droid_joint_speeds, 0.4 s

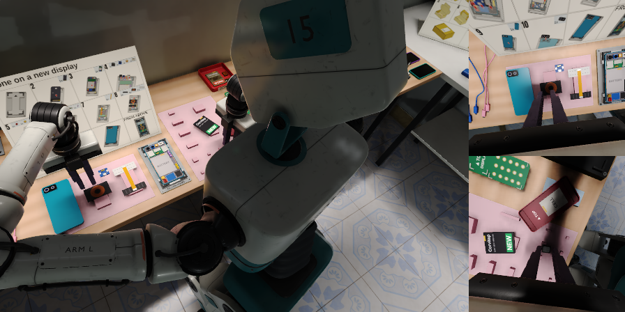R joints 117 36 -119 134 -82 67 1, 304 -133 849, 0 0 -100, -100 1 0, 29. L joints 117 58 -115 107 -77 84 -147, 438 295 899, 0 0 -100, -21 -98 0, 18. Torso joints 288. Base. Camera -91 364 1665, 35 -47 -81, -69 -71 12

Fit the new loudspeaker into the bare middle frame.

[0.00, -0.01, 0.00, -0.01, 0.00, 0.00, 0.00, 0.77, 0.00, 0.00, 0.00, 0.00, 0.00, 0.00, 0.00, 0.86, 0.000, 0.000, 0.000, 0.000]
